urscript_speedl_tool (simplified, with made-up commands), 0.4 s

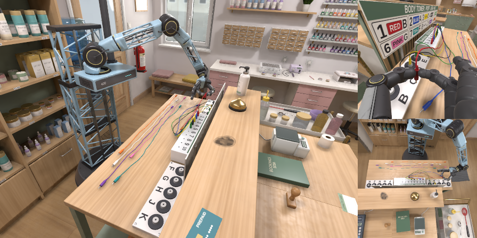R 217 567 1269, 4 36 -93, -100 0 -4, 4, tips 0 -16 158, 30 96 176, 0 12 160, -30 95 176. Camera 682, 2 52 85, 100 -4 0

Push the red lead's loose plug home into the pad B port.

speedl(in_tool([-0.036, -0.141, 0.007, 0.19, 0.41, -0.06]), a=5)
rq_move(255)
set_thumb([0.000, 0.000, 0.000])
set_index([0.000, 0.000, 0.000])
set_middle([0.000, 0.000, 0.000])
set_ring([0.000, 0.000, 0.000])
